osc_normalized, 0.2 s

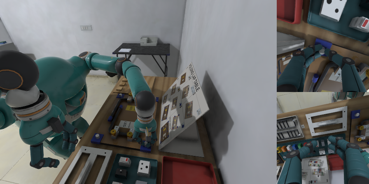R 410 -347 238, 0 0 -100, 2 100 0, 28, tips 0 -23 146, 12 22 146, -12 22 147. L 575 -115 40, 0 0 -100, -94 -35 0, 6, tips 0 12 145, 12 -10 146, -12 -11 147. Base. Camera 675 -486 563, -26 79 -55, 96 29 -4

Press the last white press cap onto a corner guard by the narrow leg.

[0.000, 0.000, 0.000, 0.000, 0.000, 0.000, 0.55, 0.000, 0.000, 0.000, 0.000, 0.000, 0.000, 0.000, 0.000, 0.000, 0.000, 0.000, 0.000, 0.000, 0.000, 0.000, 1.00, 0.000, 0.000, 0.000, 0.000, 0.000, 0.000, 0.000, 0.000, 0.000, 0.000, 0.000, 0.000]
